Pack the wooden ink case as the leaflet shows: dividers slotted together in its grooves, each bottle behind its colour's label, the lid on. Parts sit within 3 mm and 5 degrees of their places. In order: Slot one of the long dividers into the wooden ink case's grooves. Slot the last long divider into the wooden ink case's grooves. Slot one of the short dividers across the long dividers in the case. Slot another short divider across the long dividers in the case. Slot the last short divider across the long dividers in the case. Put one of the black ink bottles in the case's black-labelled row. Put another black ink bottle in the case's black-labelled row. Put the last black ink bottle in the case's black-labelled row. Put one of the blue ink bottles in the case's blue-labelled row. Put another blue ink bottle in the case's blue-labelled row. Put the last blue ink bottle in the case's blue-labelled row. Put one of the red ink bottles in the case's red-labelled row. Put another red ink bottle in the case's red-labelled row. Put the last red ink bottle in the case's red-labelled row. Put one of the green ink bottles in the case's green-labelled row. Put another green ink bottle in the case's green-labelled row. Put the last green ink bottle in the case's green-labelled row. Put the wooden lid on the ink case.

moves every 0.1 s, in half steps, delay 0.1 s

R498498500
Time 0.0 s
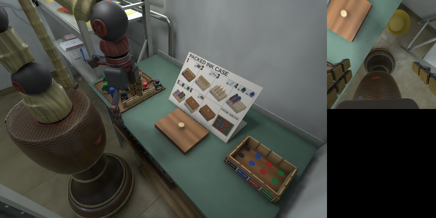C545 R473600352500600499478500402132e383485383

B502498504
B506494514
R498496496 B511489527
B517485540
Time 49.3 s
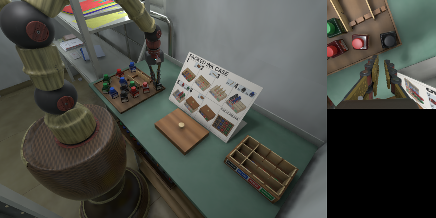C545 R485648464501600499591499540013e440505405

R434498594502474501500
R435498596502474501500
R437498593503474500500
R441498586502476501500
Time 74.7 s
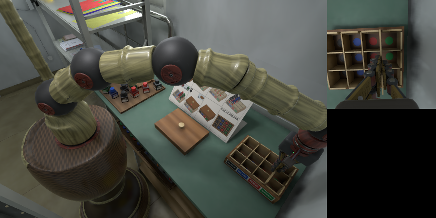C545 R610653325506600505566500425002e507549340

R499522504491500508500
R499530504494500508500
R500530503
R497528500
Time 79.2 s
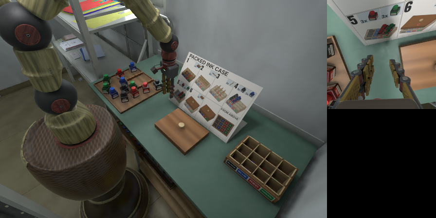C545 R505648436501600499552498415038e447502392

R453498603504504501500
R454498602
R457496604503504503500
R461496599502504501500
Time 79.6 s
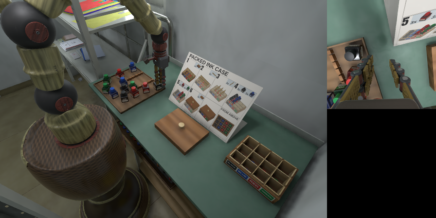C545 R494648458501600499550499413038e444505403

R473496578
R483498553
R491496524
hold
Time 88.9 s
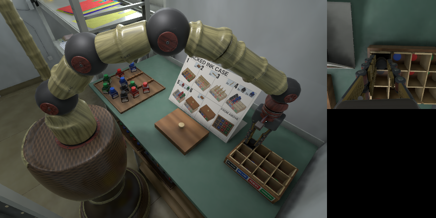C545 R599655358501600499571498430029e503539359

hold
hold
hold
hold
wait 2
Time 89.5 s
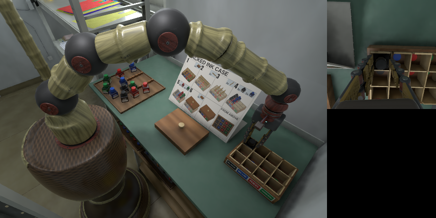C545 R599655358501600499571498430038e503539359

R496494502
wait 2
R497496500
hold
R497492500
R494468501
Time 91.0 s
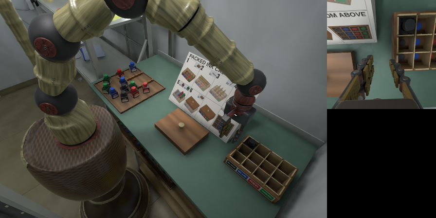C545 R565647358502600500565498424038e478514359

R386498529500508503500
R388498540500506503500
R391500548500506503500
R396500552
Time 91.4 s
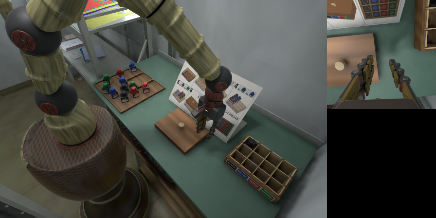C545 R541647366502600500561498421038e463505362

R398498556500506503500
R398498559500508503500
R401498562502510501500
R403500563502512501500
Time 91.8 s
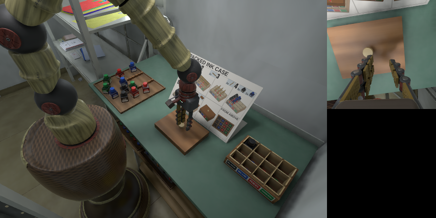C545 R520647378502600499557498418038e450499367

R406500565500514503500
R406500568502514504500
R408500569503512503500
R408498569502512501500
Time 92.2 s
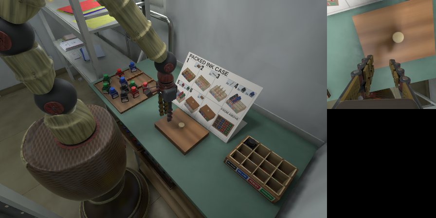C545 R500648393502600499548498412038e438496371

R409498571502512501500
R411498572503512503500
R411498572503510503500
R412498573503510503500
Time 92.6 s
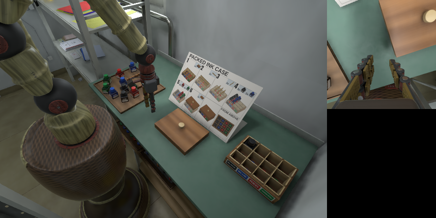C545 R480648408502600499541498409038e428494374

R414500574503510503500
R414500574503510503500
R414498574503510503500
R414498577503510503500
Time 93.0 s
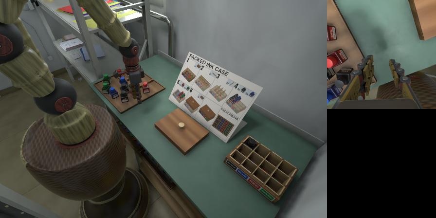C545 R462649424502600499533498406038e422494377

R414498577505510504500
R420498574505508504500
R426498566502508504500
R445498548502506504500
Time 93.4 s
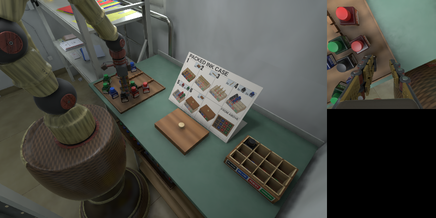C545 R445649440502600499527499404038e419495384

R468498530
R486498511503502503500
R495496503
hold
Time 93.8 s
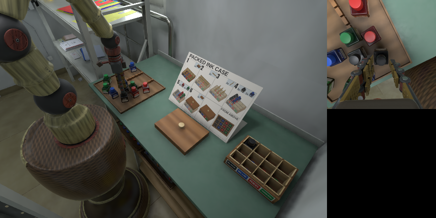C545 R440649444501600500525500403038e418495385

hold
hold
hold
R501498496
R502498494
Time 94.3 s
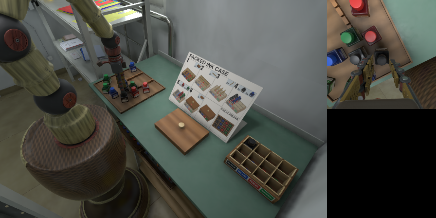C545 R440649444501600500526500403038e418495386

R501498496
hold
hold
R497514497
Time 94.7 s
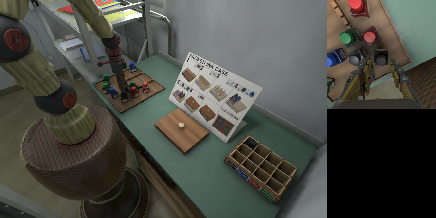C545 R441649444501600500525500403038e418495386

R497528497
R497532497
R498522499500500500477
R498512496
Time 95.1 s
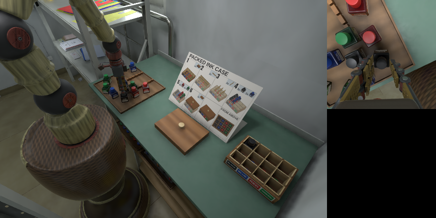C545 R440656444500600500525500403038e420498391

R498502496
R500498497503500500500
hold
hold
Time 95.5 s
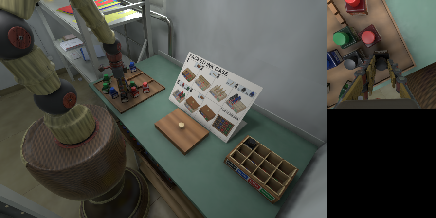C545 R440656444500600501525501403026e420498391

hold
hold
hold
R497474497
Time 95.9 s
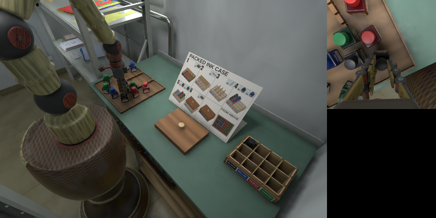C545 R440656444500600501525500403025e420498391

R497448497
R498420496
R504402495
R521400484
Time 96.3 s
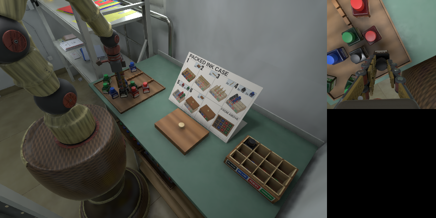C545 R440642443501600501526501403025e415492379

R545416470497496500500
R571450454497494500500e501484470
R589482444498492499500
R596498439498492499500
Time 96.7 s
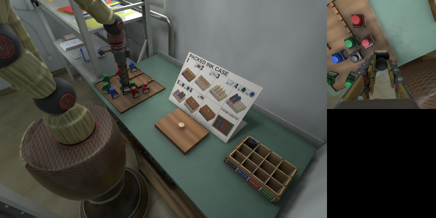C545 R454630435500600501529501404025e414488370

R596502436498490499500
R596500436498490496500
R594502435498492496500
R593502436498492496500
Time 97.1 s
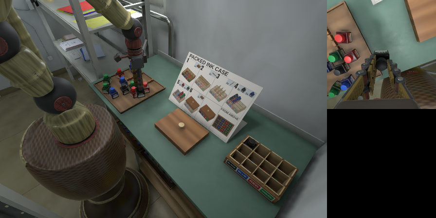C545 R475631422499600501536502407025e419489370

R596502436498492496500
R597502437497490497500
R597502437497490497500
R597502437497492497500
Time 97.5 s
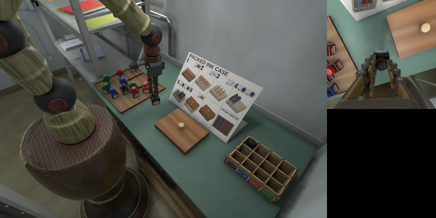C545 R495632409499600501542501409025e429491371

R597502434500492497500
R595502433500492497500
R594502435497492497500
R596502436497490497500
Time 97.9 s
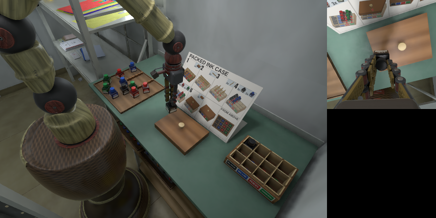C545 R516633396500600501547501412025e441493371

R597502437498490499500
R597502434500492497500
R597502434498492496500
R596502436498490496500
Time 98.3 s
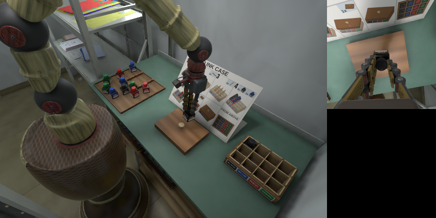C545 R536634383500600501553501415025e455498368

R596502436498490499500
R597502437498492499500
R597502437500492497500
R594502437500492497500
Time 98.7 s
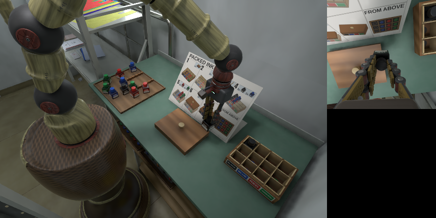C545 R557635370500600501558501419025e470506364

R594502437500490497500
R594502437497490497500
R593502439497492497500
R587502444500492497500
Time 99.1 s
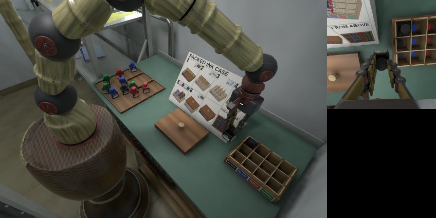C545 R578636357500600500563500423025e484516358

R575502452500494497500
R549498468500496497500
R525496482
hold
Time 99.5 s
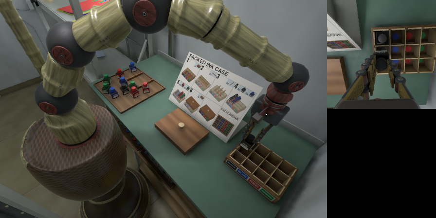C545 R590636349500600500566500425025e492523354

hold
R499496502
hold
R499500502
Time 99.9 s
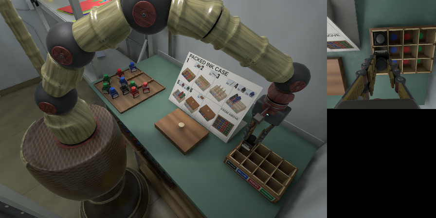C545 R590636349501600500566500425025e492524354

R497508503
R497516503497498500500
R497524503
R497528503
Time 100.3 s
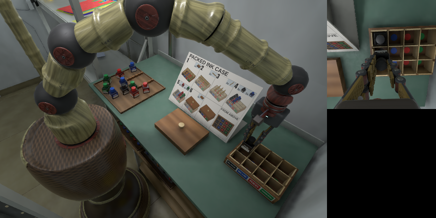C545 R590640349500600499566499425025e494526355

R497528500
R497524500
R497528500
R497536500
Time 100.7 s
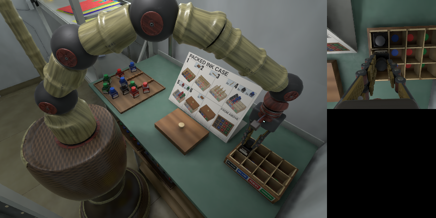C545 R590647349500600499566499425025e496529355

R497540500
R497536500
R496524502
R496512502501502498513
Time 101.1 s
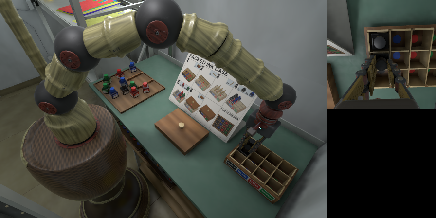C545 R590656349500600499566499425025e498533354

R496502502
R497498500500500500500
R497498500
hold
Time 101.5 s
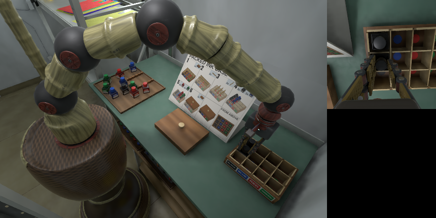C545 R590656349500600499566499425034e498533354

hold
hold
hold
R496472502
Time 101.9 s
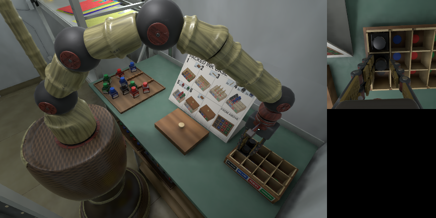C545 R590656349500600500566499425037e498533354

R489448507
R464442525
R433460548
R414480562
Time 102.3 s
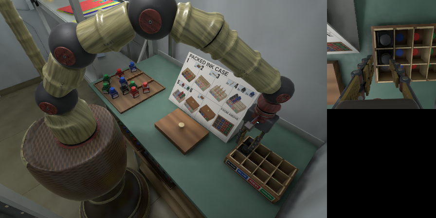C545 R583647354501600499566499425038e491524357

R409492568500502500500
R407500567
R409498565
R409498565
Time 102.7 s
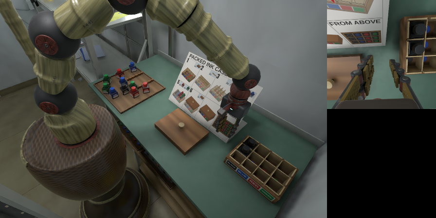C545 R564647368502600499565498424038e479513364

R407498567
R407498567500502503500
R407498567
R409498565
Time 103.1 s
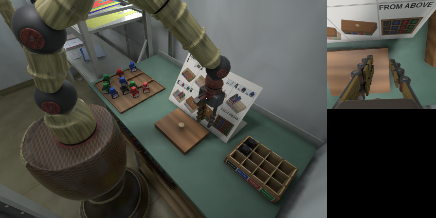C545 R545647383501600499565498424038e467506370

R409500565
R409498565
R409498565502502501500
R409498565
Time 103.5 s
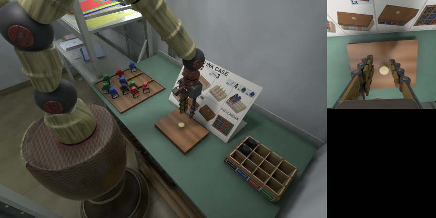C545 R525647397501600499564498423038e455501375

R410500563
R410500563
R410500563
R410498563503502503500
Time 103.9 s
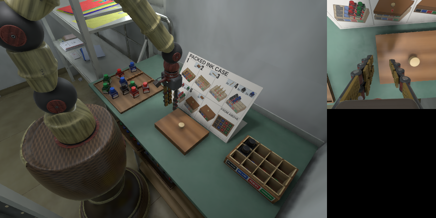C545 R506648411502600499564498423038e445498379

R410498563
R409498565
R410498566
R410498563
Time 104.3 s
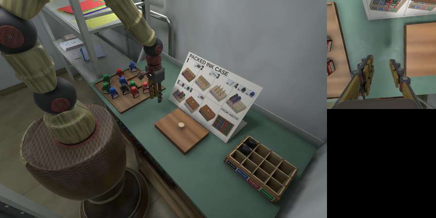C545 R486648425501600499563498423038e436496383

R410498563502502501500
R410500563
R410498566
R410498566
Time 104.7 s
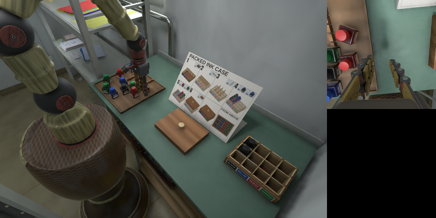C545 R467649439502600499563498422038e428496388

R410498566503502503500
R410498566
R412498565
R421498560
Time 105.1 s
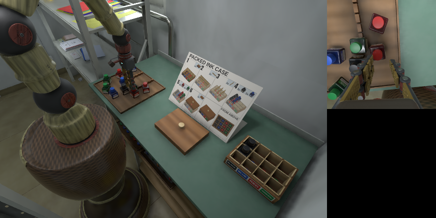C545 R448649453502600499562498421038e422497394

R431498550
R454496535
R475496518
R491496505
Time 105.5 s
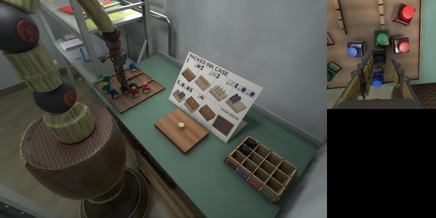C545 R437649461502600500562499421038e419498398

hold
hold
R498512499502502501500
R497528500
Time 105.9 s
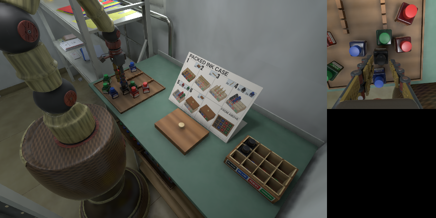C545 R437650461501600500561500421038e419498398

R498532499502502501500
R500522500502500501477
R500510497
R500502497
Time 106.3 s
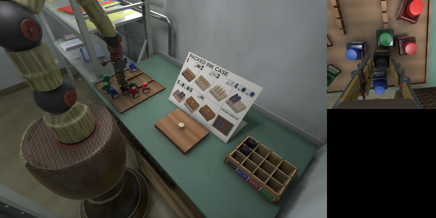C545 R437656462500600500561501421038e421501402

hold
hold
hold
hold
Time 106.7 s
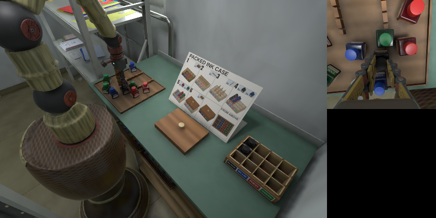C545 R437656461500600501561501421025e421501403

hold
R498476496
R498450496
R498418499
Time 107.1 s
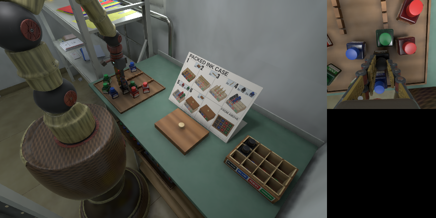C545 R437652461500600501561501421025e420498399

R502402494
R518400481
R540416463
R562448445
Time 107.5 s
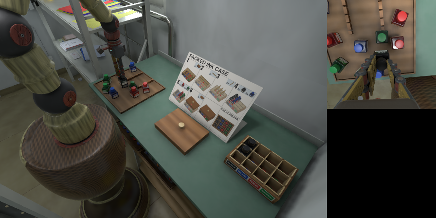C545 R441632458500600502561501421025e417491384

R578482432
R585498427498498499500
R584502424
R584502421
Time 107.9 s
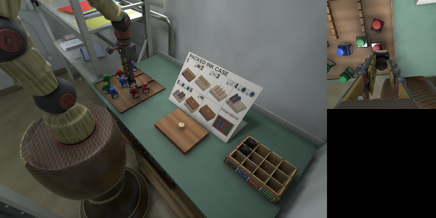C545 R459631443499600502562502422025e419490377

R586502423
R584502424
R584502424497498497500
R586502426
